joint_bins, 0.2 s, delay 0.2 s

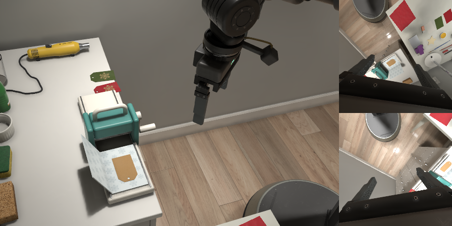R joints 138 -15 -119 88 -46 48 -160, 448 90 357, 0 0 -100, 0 100 0, 110. L joints -14 135 17 108 -72 40 126, 416 482 405, 1 0 -100, 3 100 0, 110. Torso joints 761. Camera 274 1033 924, 27 -65 -71, -90 -44 6

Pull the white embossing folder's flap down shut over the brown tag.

128 128 128 128 128 128 128 255 135 118 121 126 134 118 101 255 128
